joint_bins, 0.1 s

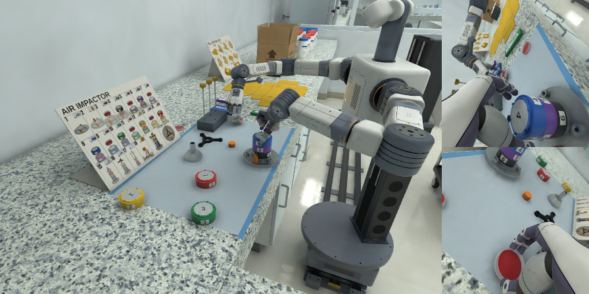R joints 81 42 -80 83 108 -65 -46, 594 -144 30, 0 0 -100, 17 99 0, 47, tips 15 14 124, 24 76 125, 6 76 125, -10 40 60, -21 39 55. L joints 91 68 -87 114 118 -51 -69, 498 183 106, 40 -16 -90, 17 98 -10, 81, tips 15 1 124, 24 -95 126, 7 -95 125, -10 -40 64, -22 -40 57. Torso joints 551. Base. Camera 589 1097 567, 6 -87 -49, -100 -7 0

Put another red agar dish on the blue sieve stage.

132 126 128 131 127 127 135 87 128 128 128 128 128 128 128 128 128 128 128 128 128 128 127 140 128 122 123 132 123 134 215 128 128 128 128 128 128 128 128 128 128 128 128 128 128 128 127 128 128 128
